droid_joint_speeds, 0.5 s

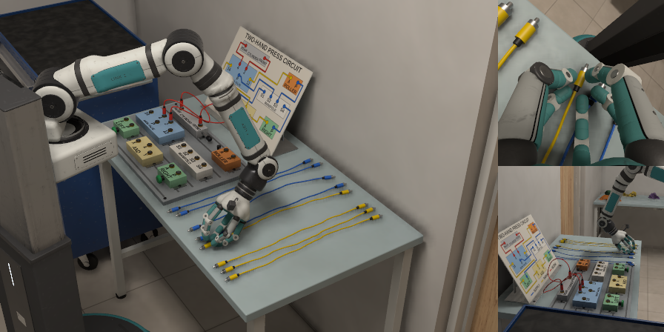R joints 41 65 90 -25 67 -87, 295 -333 24, -70 10 -71, 35 91 -21, 26, tips 0 -21 147, 20 -7 147, 13 17 147, -11 17 146, -19 -7 146. Torso joints 793. Base. Camera -770 -1561 1346, 58 59 -55, 71 -70 0

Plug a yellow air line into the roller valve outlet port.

[-0.01, 0.03, -0.04, 0.01, 0.01, 0.00, 1.00, 0.000, 0.037, -0.017, -0.049, 0.015, -0.027, -0.030, -0.041, -0.027, 0.031, -0.039, -0.026, 0.047, 0.015, -0.026, 0.000, 0.000, 0.000, 0.000]
